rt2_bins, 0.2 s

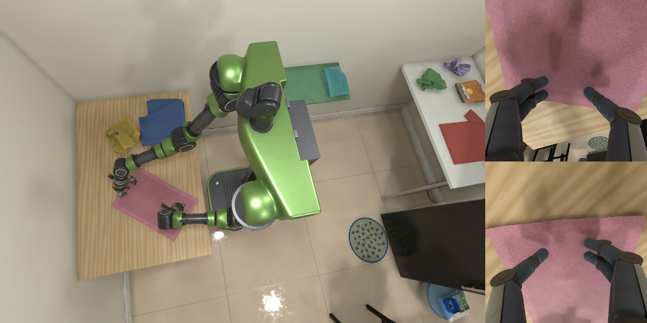R 662 -66 41, -1 -1 -100, -62 -78 2, 54, tips 0 -36 145, 12 35 146, -12 35 146. L 409 135 41, 8 10 -99, -62 -78 -13, 54, tips 0 36 145, 12 -35 147, -12 -35 146. Base. Camera 204 294 1524, -14 -27 -95, -98 18 9

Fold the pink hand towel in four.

0 128 128 117 127 129 128 146 128 128 128 128 128 128 128 128 128 128 128 117 120 134 128 146 128 128 128 128 128 128 128 128 128 128 128 128
